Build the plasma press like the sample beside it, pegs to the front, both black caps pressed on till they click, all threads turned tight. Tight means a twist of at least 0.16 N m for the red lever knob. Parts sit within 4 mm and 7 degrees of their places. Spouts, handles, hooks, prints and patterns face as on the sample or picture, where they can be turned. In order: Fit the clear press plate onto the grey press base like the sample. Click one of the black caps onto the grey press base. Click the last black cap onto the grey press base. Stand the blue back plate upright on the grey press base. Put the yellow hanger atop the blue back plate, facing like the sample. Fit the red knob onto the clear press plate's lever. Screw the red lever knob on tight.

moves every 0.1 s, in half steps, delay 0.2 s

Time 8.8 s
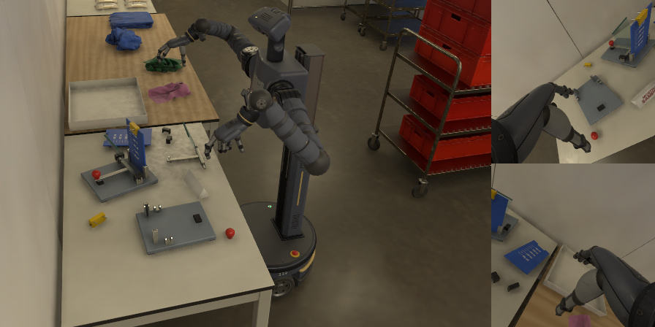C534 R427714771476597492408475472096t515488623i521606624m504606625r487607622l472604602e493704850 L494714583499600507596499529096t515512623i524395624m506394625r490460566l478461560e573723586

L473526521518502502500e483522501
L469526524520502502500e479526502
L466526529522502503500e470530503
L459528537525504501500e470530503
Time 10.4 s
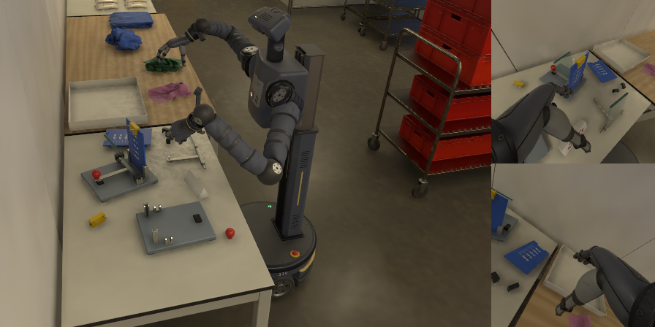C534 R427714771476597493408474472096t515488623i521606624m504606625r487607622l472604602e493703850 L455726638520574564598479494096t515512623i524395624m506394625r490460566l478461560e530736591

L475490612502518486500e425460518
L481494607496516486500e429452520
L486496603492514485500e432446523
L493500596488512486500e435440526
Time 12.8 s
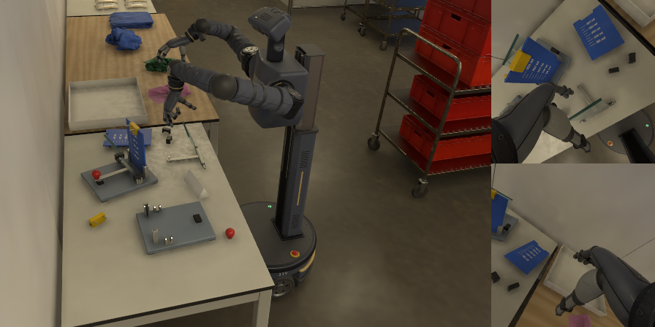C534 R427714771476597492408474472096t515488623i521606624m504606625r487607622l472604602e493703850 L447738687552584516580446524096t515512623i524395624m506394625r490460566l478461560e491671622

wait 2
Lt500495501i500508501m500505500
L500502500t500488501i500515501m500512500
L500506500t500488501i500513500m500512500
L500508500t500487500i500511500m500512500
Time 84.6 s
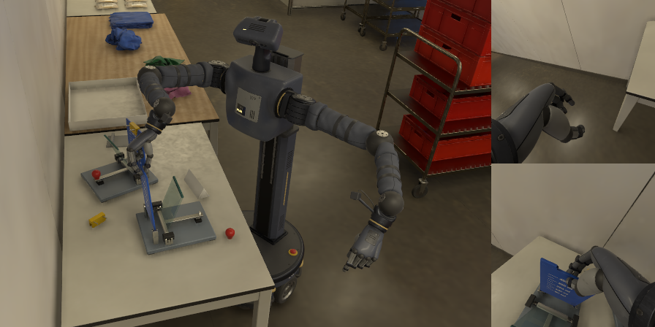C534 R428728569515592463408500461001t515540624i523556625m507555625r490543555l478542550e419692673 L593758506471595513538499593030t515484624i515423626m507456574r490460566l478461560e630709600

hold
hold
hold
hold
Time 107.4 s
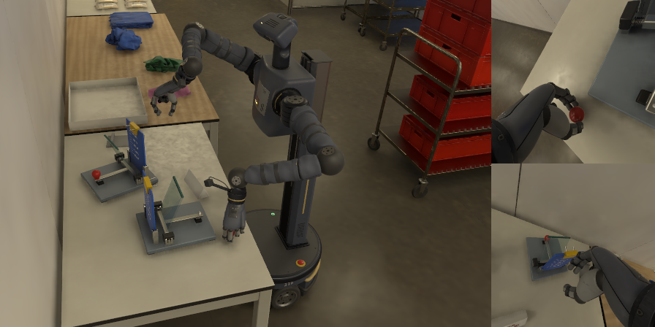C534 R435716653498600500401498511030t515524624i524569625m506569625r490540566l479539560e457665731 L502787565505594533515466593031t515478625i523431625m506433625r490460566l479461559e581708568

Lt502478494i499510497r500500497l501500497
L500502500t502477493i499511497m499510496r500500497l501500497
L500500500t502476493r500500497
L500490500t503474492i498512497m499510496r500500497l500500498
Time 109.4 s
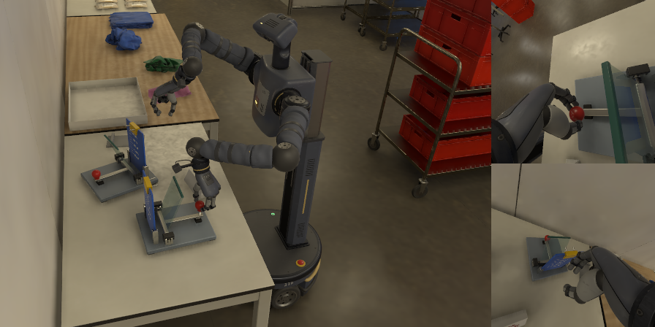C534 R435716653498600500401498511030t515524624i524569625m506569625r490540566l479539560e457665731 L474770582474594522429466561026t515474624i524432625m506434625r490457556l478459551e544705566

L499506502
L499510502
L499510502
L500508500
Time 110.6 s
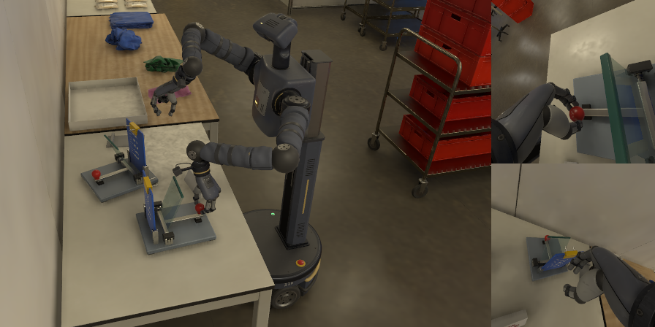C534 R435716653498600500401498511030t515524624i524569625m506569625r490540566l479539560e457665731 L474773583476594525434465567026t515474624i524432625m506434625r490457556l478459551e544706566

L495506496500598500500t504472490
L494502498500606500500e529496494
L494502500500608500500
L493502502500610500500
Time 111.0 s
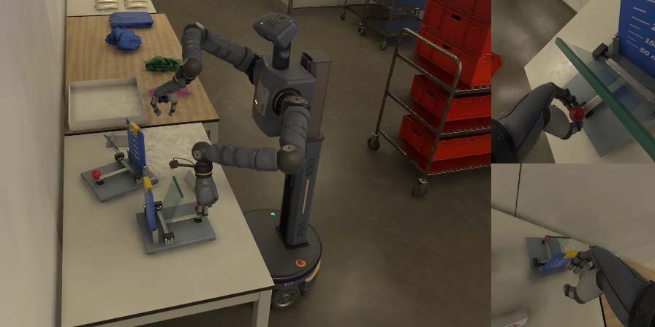C534 R435716653498600500401498511030t515524624i524569625m506569625r490540566l479539560e457665731 L474774582497594535492465593026t516474624i524432625m506434625r490457556l478459551e550706565

L494502505499610502500
L494502506499608502500e522498496
L496502507500608500500e518496497
L498504508500610500500t501473491i497516495m500513494e511500497
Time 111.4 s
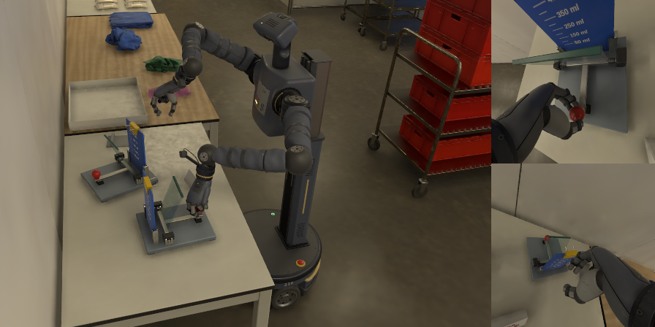C534 R435716653498600500401498511030t515524624i524569625m506569625r490540566l479539560e457665731 L473774582523594525563466569026t517474624i524432626m506434625r490457556l478459551e555706565

L500504508500610500500e507502498
L501502509500608500500
L503502509502608501500
L505502510502608501500
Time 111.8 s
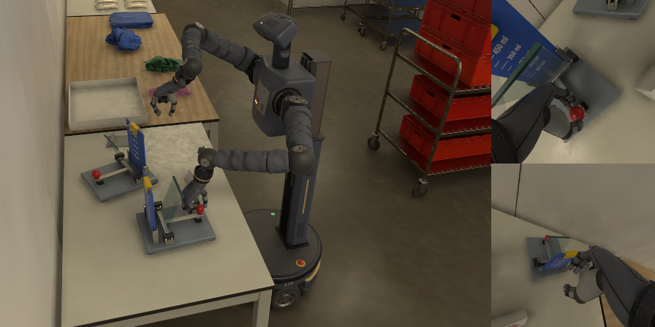C534 R435716653498600500401498511030t515524624i524569625m506569625r490540566l479539560e457665731 L473774583534594500594466501026t516474624i523432626m506433625r490457556l478459551e556706565

L508502509500608500500e479500500
L508504507501610498500e475498500
L511504506501610498500e472500502
L511502504501608498500e472502504
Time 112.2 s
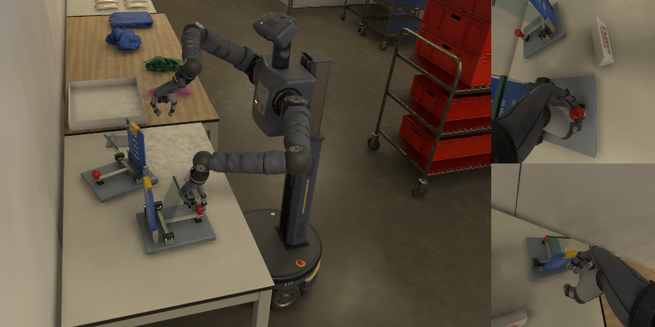C534 R435716653498600500401498511030t515524624i524569625m506569625r490540566l479539560e457665731 L473774583523594475565466432026t516474624i523432625m506433625r490457556l478459551e552707565

L512502502503608499500e470502503
L512502502503610499500e472502504
L513502500501610498500e471502506
L511502497501608498500e471502506
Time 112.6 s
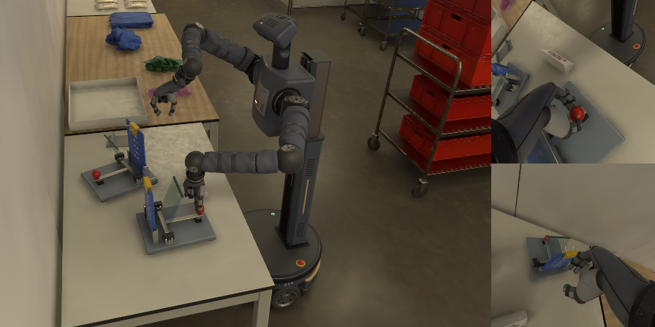C534 R435717653498600500401498511030t515524624i524569625m506569625r490540566l479539560e457665731 L473774583497594466495465406026t515474624i523432625m506433625r490457556l478459551e546707566

L509502497501608498500e475500505
L510502495501610498500e482500505
L508502494501606498500e487498502
L506502494499586497500e491498501
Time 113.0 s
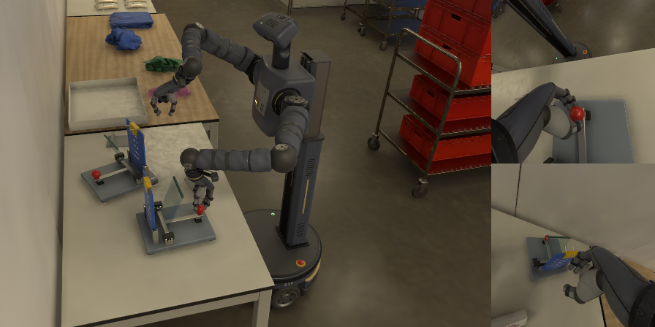C534 R435716653498600500401498511030t515524624i524569625m506569625r490540566l479539560e457665731 L474774583473594478428465440026t515474624i523432625m506434625r490457556l478459551e542707567

L504502495499562497500t502479494i499511497m500510497e496498501
L503502497501534498500t500493498i500504499m500503499
L503502499501512498500t500501500i500499500m500499500
Lt500502500i500498500m500498500
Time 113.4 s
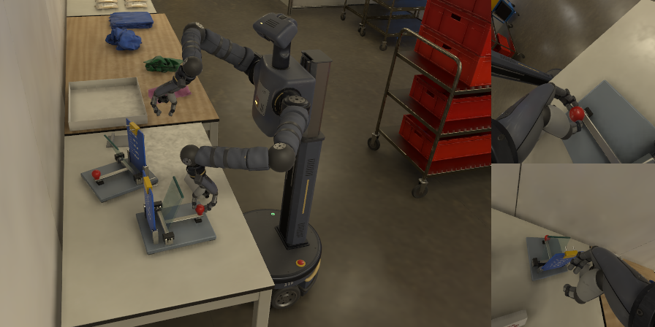C534 R435716653498600500401498511030t515524624i524569625m506569625r490540566l479539560e457665731 L474774583466594493408465481027t515475624i523432625m506434625r490457556l478459551e541706567

L500502500500496500500t500502500i499496500m500496500
L499502502500476500500t500502500i500495500m500496500
L499500504500450500500t500505500i500495500m500494500r500502504l500500503
L497500503500422500500m500495500r500501504l500501503
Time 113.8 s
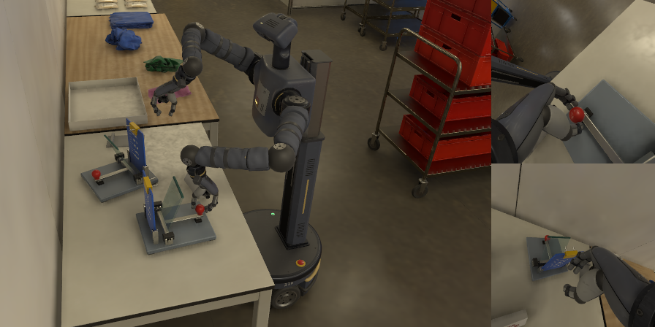C534 R435716653498600500401498511030t515524624i524569625m506569625r490540566l479539560e457665731 L475775583467594491410466475035t514479624i523428625m506430625r490457556l478459551e541707567

L494500505500402500500t501502500r500502507l501502506e507502498
L494498505500394500500
L494498505500390500500t500499500r500499503l500500503
L494500505500390500500t500499500r500500502l500500502e523498495
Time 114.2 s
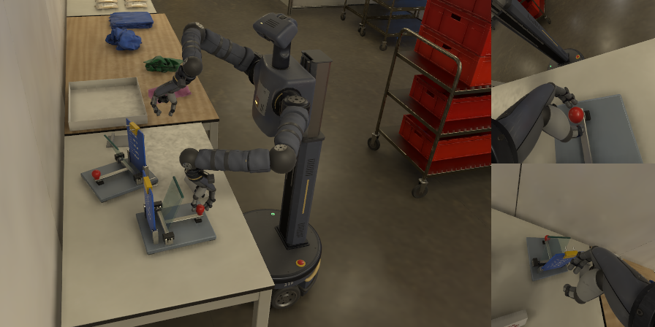C534 R435716653498600500401498511030t515524624i524569625m506569625r490540566l479539560e457665731 L474775583480594472445466424043t515483624i523425625m506425625r490460563l479461557e542707567

L493500502500392500500r500500502
L494498500499392502500i501500500
L494500498499390502500l500500501
L494500498500390500500r500501501e529494494
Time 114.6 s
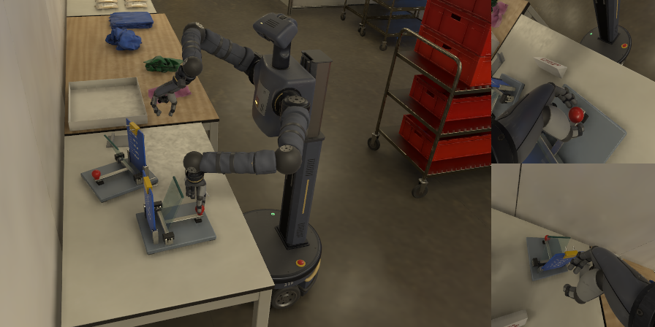C534 R435716653498600500401498511030t515524624i524569625m506569625r490540566l479539560e457665731 L474775583507594466519465408042t515482624i523425625m506425625r490459565l478461559e548708566

L495498496500392500500
L495498494500392500500
L497500495500390500500
L500500494500390500500
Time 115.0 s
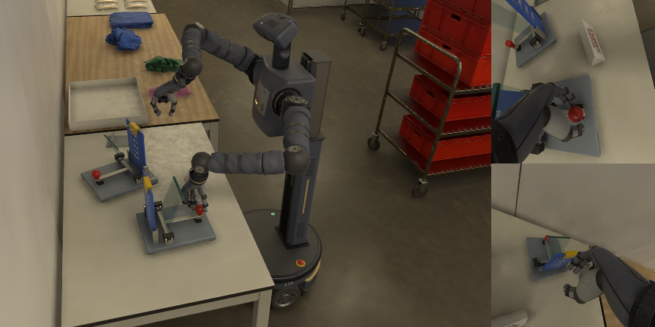C534 R435716653498600500401498511030t515524624i524569625m506569625r490540566l479539560e457665731 L473774583530594482580465452042t515482624i524425625m506425625r490460566l478461560e554707565

L500500494499392502500e513496498
L502500494500390500500
L502500494500390500500
L504500495498390499500e488498498
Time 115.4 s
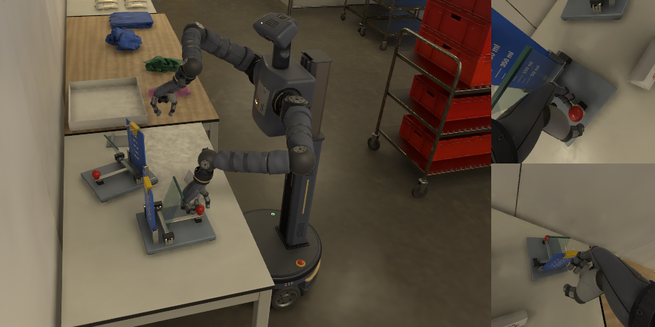C534 R435716653498600500401498511030t515524624i524569625m506569625r490540566l479539560e457665731 L474775583533594510590466526042t515482624i524425625m506425625r490460566l478461560e557706565

L503500497500390500500
L505498497500390500500
L507500498500390500500e470498501
L506500500500390500500
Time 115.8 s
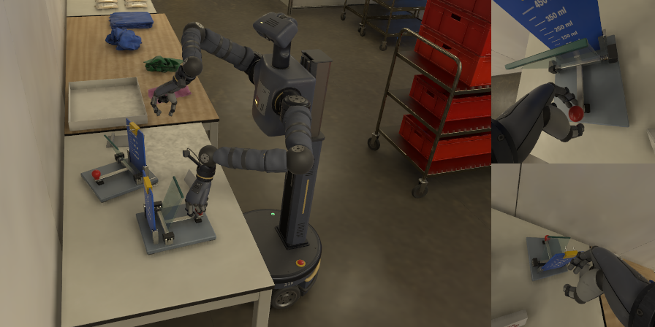C534 R435716653498600500401498511030t515524624i524569625m506569625r490540566l479539560e457665731 L474774582515594531542466584042t515482624i524425625m506425625r490460566l478461560e554707565

L506500500500390500500
L506500502501392498500e463500503
L505500504501396498500t500496500i500504500m500504500
L505498504498414499500t500488500i500512500m500512500
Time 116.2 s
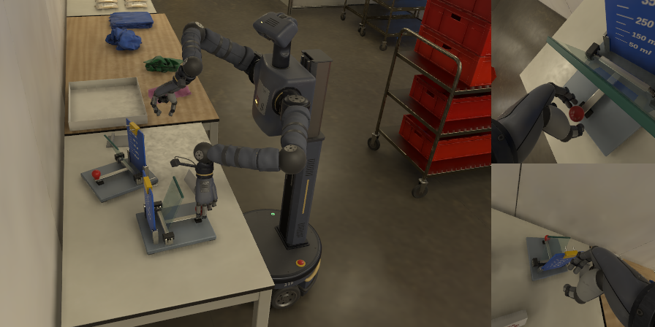C534 R435716653498600500401498511030t515524624i524569625m506569625r490540566l479539560e456665731 L474775582488594532467465588042t515482624i524425625m506425625r490460566l478461560e547707566

L503500503498436499500t500494500i500506500m500506500
L502500501500464500500t500493499i499503499m500502499r500500499l501500499
Lt503483495i498506497m500504497r500500497l501500497
L500500500t504473491i498512496m499510496
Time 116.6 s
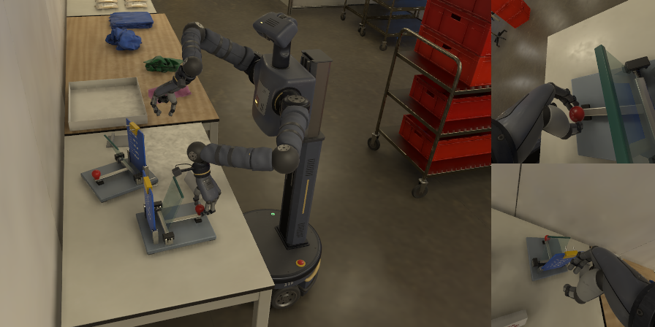C534 R435716653498600500401498511030t515524624i524569625m506569625r490540566l479539560e457665731 L474774583474594522429466562030t514477625i524431626m506432625r490460566l479461559e544707566

Lt505473491r500500497l501500497
Lt505473491i498515496m500511496r500500497
L503500499500504500500m500511496r500500497l500500498
L501500498500512500500r500500497l500500498
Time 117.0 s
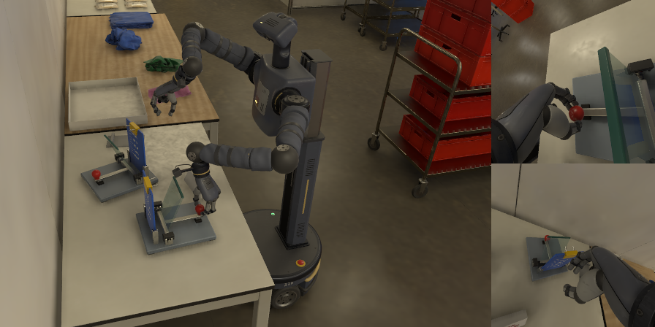C534 R435716653498600500401498511030t515524624i524569625m506569625r490540566l479539560e457665731 L474774583474594522429466561027t514474624i524432625m506433624r490460562l479461556e544707566

L499500497500528500500r500500497l500500498
L499500497500550500500e511494497
L497500497500576500500t503473491r500499498l500499498
L495500496500598500500
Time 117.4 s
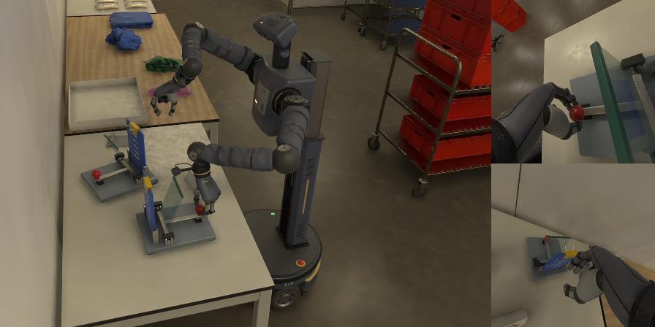C534 R435716653498600500401498511030t515524624i524569625m506569625r490540566l479539560e457665731 L474774583480594527444466575027t515474624i524431625m506434624r490461559l479461553e545707566

L492500498500608500500
Re502500501 L491500501500608500500r499499499l500499499e528494496
L492500504500608500500e528494498
L492500504500608500500
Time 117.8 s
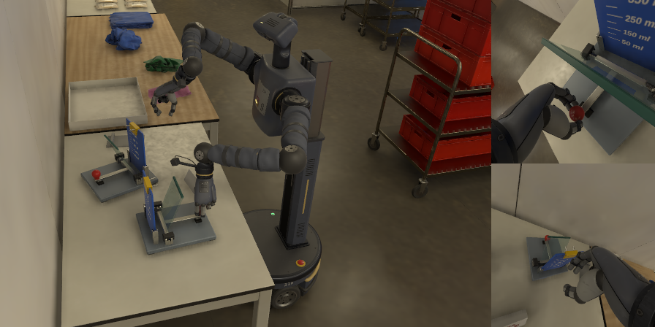C534 R435716653498600500401498511030t515524624i524569625m506569625r490540566l479539560e457665731 L474774582504594534512466593027t515474624i524431625m506433624r490459557l478459552e551706565

L494500505500610500500r500498499
L496502505500610500500
L498502508500608500500e513498498
L500500508500608500500e507498498
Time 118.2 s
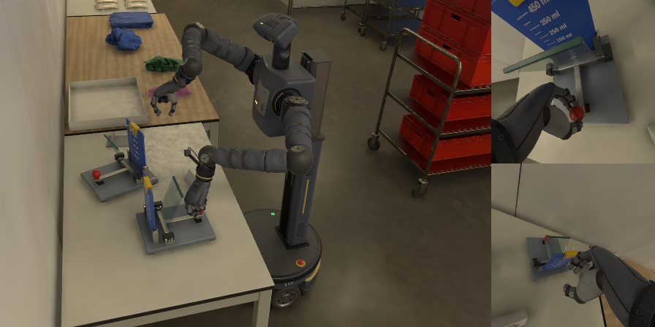C534 R435716653498600500401498511030t515524624i524569625m506569625r490540566l479539560e457665731 L473774582528594520576466555027t515474624i524431625m506433624r490458556l478459551e556707565

L501502509500610500500e499500497
L503502509500610500500e492502498
L505502510500608500500e485502500
L506502508503608499500e481502500
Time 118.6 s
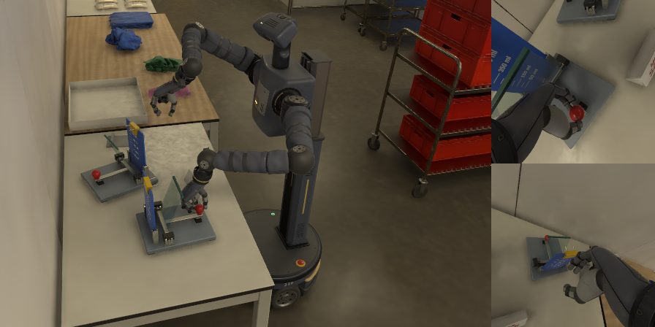C534 R435716653498600500401498511030t515524624i524569625m506569625r490540566l479539560e457665731 L473774583533594493592466482027t515474624i524431625m506433624r490457556l478459551e556706565

L508502509501610498500e475502500
L510502507501610498500e472502502
L511500506501610498500e470502503
L511502504501610498500e470500503
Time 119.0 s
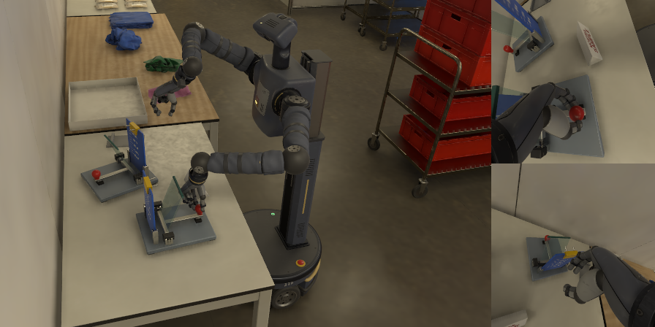C534 R435716653498600500401498511030t515524624i524569625m506569625r490540566l479539560e457665731 L473775583517594470550466421027t514474624i524431625m506433624r490457556l478459551e551707565

L514502502501610498500
L513500500501608498500
L513502498501608498500
L512502495499610497500e478498504
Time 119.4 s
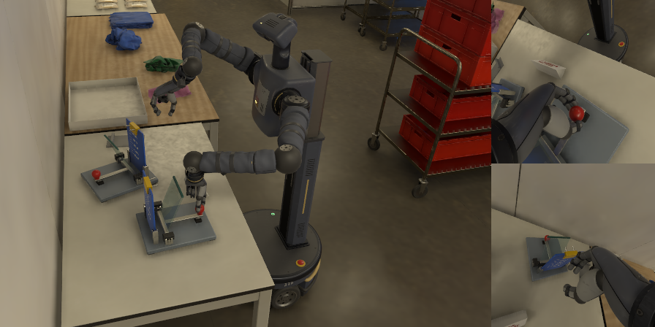C534 R434716653498600500401498511030t515524624i524569625m506569625r490540566l479539560e457665731 L473775584490594467476466409027t514474624i524432625m506433624r490457556l478459551e545707566

L512500495499610497500e480494504
L510500495499604497500e487494502
L508502494499586497500
L506502494499564497500t502479494i499511498m500508498
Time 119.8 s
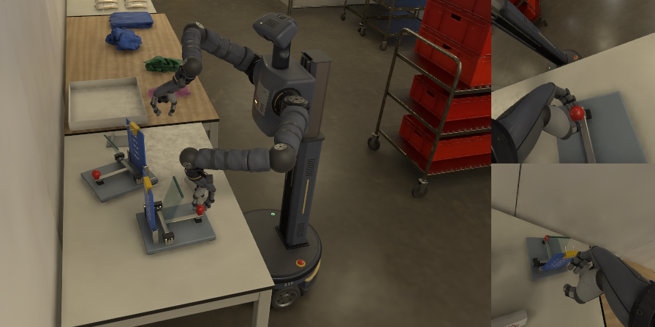C534 R434716653498600500401498511030t515524624i524569625m506569625r490540566l479539560e457665731 L474775583469594484418465454027t514474624i524432625m506433624r490457556l478459551e541707567

L506500495499536497500t501493498i500504499m500502499
Lt500501500i500499500m500499500
Lt500502500i500498500m500498500
L503500499501494498500t500502500i500496500m500496500
